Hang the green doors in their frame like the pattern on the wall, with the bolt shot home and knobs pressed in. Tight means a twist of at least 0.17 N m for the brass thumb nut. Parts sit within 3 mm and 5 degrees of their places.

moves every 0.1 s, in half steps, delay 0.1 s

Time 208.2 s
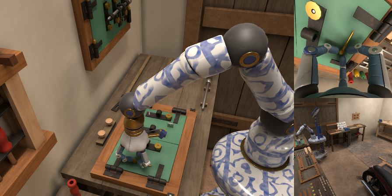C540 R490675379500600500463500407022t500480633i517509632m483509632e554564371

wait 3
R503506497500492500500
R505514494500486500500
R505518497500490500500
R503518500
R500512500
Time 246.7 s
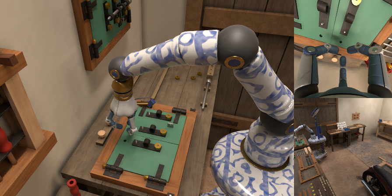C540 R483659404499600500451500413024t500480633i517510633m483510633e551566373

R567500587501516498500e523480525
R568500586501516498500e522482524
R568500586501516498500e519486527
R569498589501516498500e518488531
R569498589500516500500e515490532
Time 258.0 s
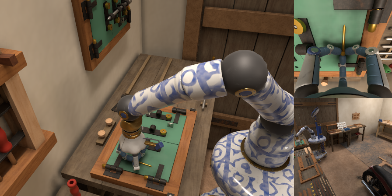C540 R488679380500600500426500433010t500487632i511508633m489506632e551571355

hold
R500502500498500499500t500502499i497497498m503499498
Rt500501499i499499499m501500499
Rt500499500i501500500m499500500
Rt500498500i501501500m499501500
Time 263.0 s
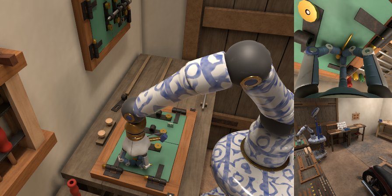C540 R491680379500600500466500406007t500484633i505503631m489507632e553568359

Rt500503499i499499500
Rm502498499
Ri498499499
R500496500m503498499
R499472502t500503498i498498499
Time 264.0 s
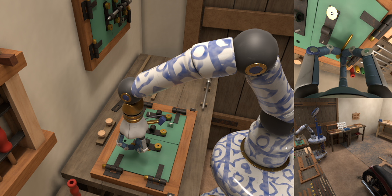C540 R490665387501600500466500406004t500486632i504503632m490506632e557564364

R479498604500498497500m503497498
R478500605t500503499m502498498
R480500605i498498499
R482500603500498500500m502498499
R479500604e458532548
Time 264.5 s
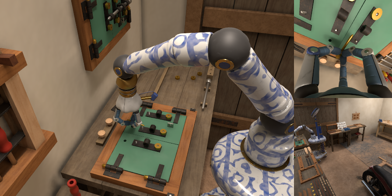C540 R485664415502600499468500405004t500486632i504503632m491506632e547568375

R479500604501500498500
R479500604501498498500
R480500605i498498498m503498498
R482502601500500500500
R483504593500500500500t500504498m503497497
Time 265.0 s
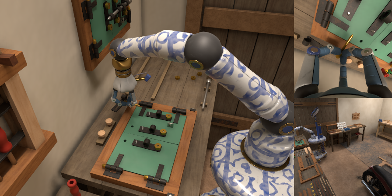C540 R479664442504600499469500405004t500486633i503503632m490507632e537578391

R485514575500498500500t500503499m503497498
R490522555
R493528536t500503498i497497498e485534524
R496532523t500503498i498498498
R498536511
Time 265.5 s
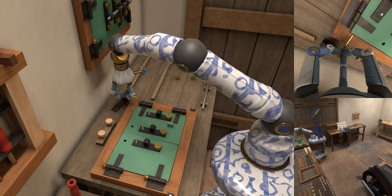C540 R477670458505600498470500405004t500486633i503503632m491506632e532589405

R499536507500500500500
R500532503
R500526500
R501514498
hold
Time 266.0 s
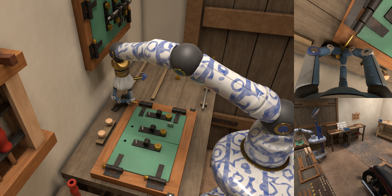C540 R476678460505600498470500405004t500486633i503503632m491506632e530593406

hold
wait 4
R503498497500496497500
R507496495500494494500
R510496495498494496500
R512498495
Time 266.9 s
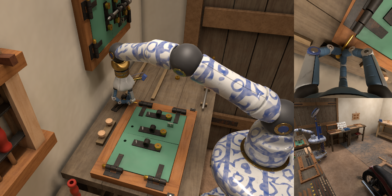C540 R477678459507600498472500404004t500486633i503503632m491506632e530593406

R515500495
R518500494
R521500494
R522498493
R521498491
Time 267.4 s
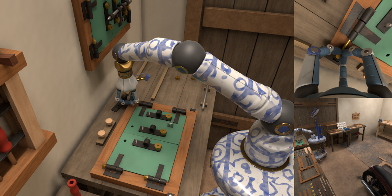C540 R482678457507600498473500404004t500486633i503503632m491506632e532588404

R518498494
hold
hold
R500500500
hold
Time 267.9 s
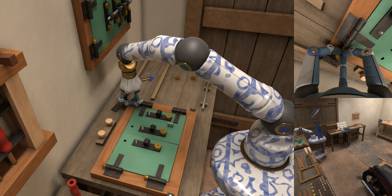C540 R485678456507600498473500404004t500486633i503503632m491506632e533586403

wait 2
Rt500502498i499498498m502498498
Rt500499499i505502499m498500499
Rt500496500i511505500m494502500
Rt500495501i512506501m493503501
Rm494503501
Rt500498500
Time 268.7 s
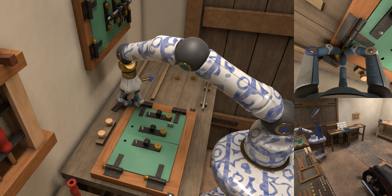C540 R485678456507600498473500404017t500482633i513508632m485508632e533587403

Rm499501500
hold
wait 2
R492486501502502501500
R482474503502502504500
R471480506502504507500e496506499
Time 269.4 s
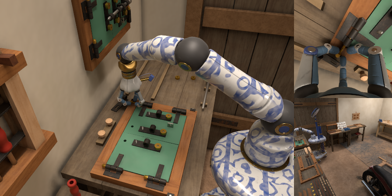C540 R484677456507600498473500404022t500481632i516510633m483510633e533586403

R464494508502506510500
R468502507503504508500
R478502504502502507500
hold
hold
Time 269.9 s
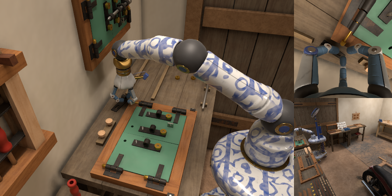C540 R476675458501600500470500405022t500481632i516510633m483510633e532588403

hold
R500500500
hold
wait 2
R500516500t500505500i496497500m504497500
R503530500500502500500
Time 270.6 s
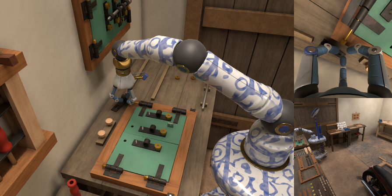C540 R476676458500600500470500405020t500482632i516509633m484509633e531589404

R511524496t500505500i496497500m504497500
R521508494t500504500i496498500m505498500
R525498493t500502498i496498497m504498497
R526498491t500508494i487493490m512493490
R523498491t500514490i481489483m518489483
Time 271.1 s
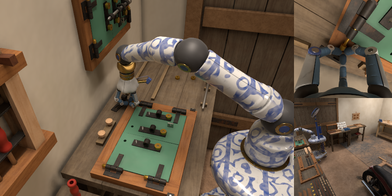C540 R481679457500600500469500405003t500489630i508504630m492505630e533586402

R522498493i484491487m516491487
R518498494t500497504i503504504m498503504
R515498495
R510498498
hold
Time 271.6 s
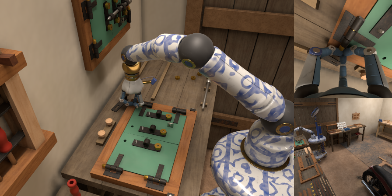C540 R485678455499600500469500405003t500490632i509505632m492505632e535583400

Rt500498501
hold
R503500500
R502486501
R500474503t500498501
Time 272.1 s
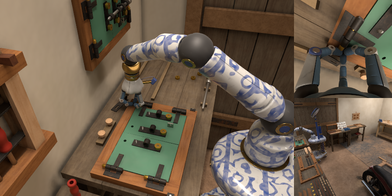C540 R485678455500600500469500405006t500490632i510506632m491506632e535582400

R497474503t500498501
R493484502t500500501e495504496
R493492502t500501500
hold
hold
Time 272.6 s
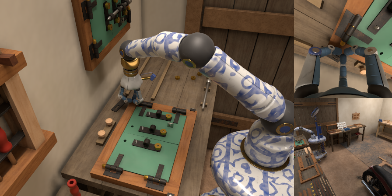C540 R484674456500600500469500405006t500489633i510506632m491506632e535582400

hold
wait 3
R502470501t500495499i505503500m495503500
R508440507500504500500t500491499i508504500m492504500
R530430526500514500500t500492500i507504500
R554442547501522498500
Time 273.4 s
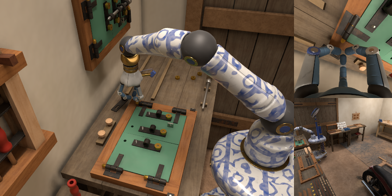C540 R485666457500600500467500406018t500483632i515508632m486508632e539578400

R574466561500530500500
R584486568498536499500e519486524
R586498572498538499500e513494527
R586500572501538498500e515496532
R587500573501538498500e517498536
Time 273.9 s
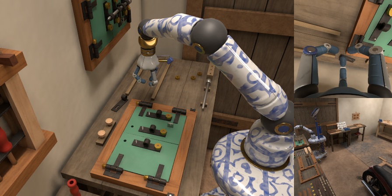C540 R503660472500600500443500418024t500480633i518510632m483510632e543574405

R587498573500536500500e514502539
R586500572500536500500
R589500572501538498500
R587500570501538498500
R586498572500536500500
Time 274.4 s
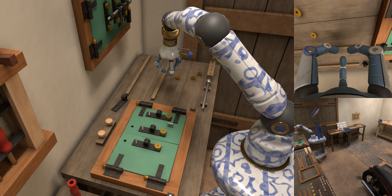C540 R529660493500600500416500445024t500480633i518510632m483510632e549575418

R587498573500536500500e515520553
R587500573501538498500
R584500571501538498500
R586500572502536501500
R586500572502536501500
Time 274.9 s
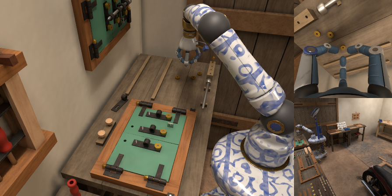C540 R550659510500600500404500474024t500480633i518510632m483510632e553580431

R586498572501536498500
R586498572501538498500e540542567
R587500573502538501500e547548568
R586502572502536501500
R583504569503534500500
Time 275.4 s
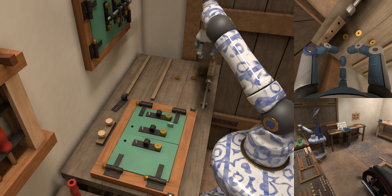C540 R574659529500600500400500508024t500480633i518510632m483510632e565590449

R568518556501530498500
R550532540500522500500
R526536522502512501500
R509530508
R500516500
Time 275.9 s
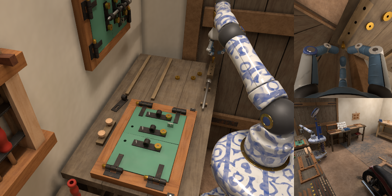C540 R589665542500600499405500531024t500480633i518510632m483510632e579602461

hold
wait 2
R500500500
hold
hold
R498514499
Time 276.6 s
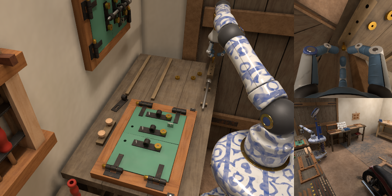C540 R589667542500600500405500531024t500480633i518510632m483510632e579602461

R500526497
R498528499
R498520499
R498510499
hold
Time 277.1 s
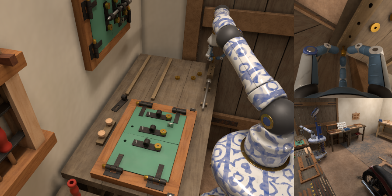C540 R589673542500600500405500531024t500480633i518510632m483510632e577604461

hold
Rt500504500i498499500m502499500
Rt500506500i496498500m504498500
hold
Rt500504500i496498500m504498500
Rt500504500i496498500m504497500
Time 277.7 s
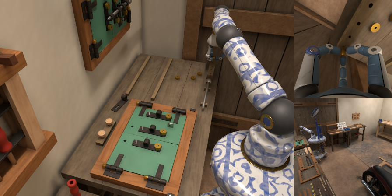C540 R589673542500600500405500531016t500485633i515509632m486508633e577604461

Rt500504500i496498500m504497500
Rt500505500i496497500m504497500
Rt500501498i498499498m502499498
Rt500502497i495497496m505497496
R500502500t500503496i495497495m505497495
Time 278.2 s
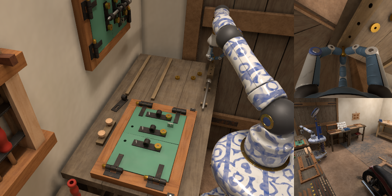C540 R589672542500600500405500531010t500488633i512507633m489506633e577603461

hold
Rt500503498m505498497
Ri496498497
hold
hold
R500476500
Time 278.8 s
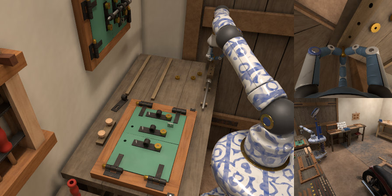C540 R589673542500600500405500531009t500489632i512507632m489506632e577604461

R500454500
R500442500t500502499i496498498m504498498
R498438496
R490432481498496499500e490470481
R477432459498492496500m504498497
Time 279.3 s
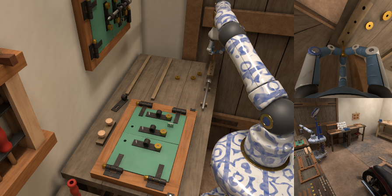C540 R589662541500600500405500531009t500488632i512507632m489506632e579600460

R460456433498488493500
R450484411497484492500
R446498400495482490500e422442413
R445500399495482490500e431452411
R446502400494482489500e444458412
